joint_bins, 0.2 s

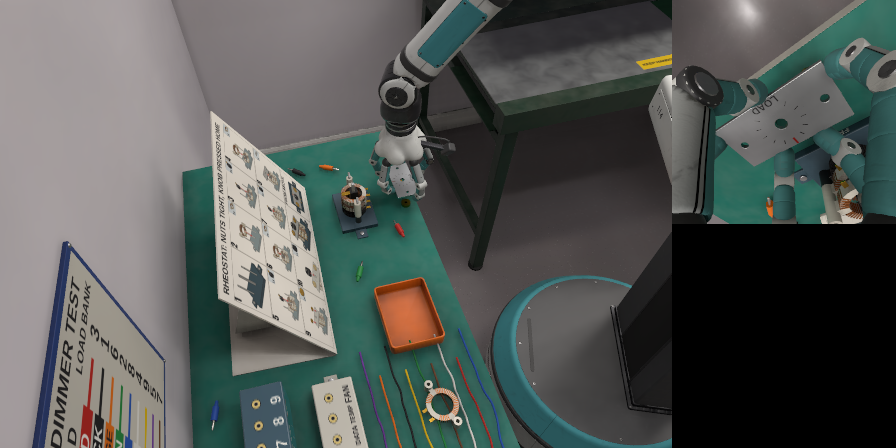R joints 6 50 96 0 35 -28, 605 -58 54, -3 0 -100, 93 38 -2, 49, tips 0 -33 146, 54 -18 147, 19 26 146, -19 26 146, -54 -18 146. Torso joints 753. Camera 555 717 884, 16 -60 -78, -98 -17 -7

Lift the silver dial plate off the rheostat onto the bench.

128 137 125 128 122 128 56 128 128 128 128 128 128 129 128 128 128 128 128 128 128 128 128
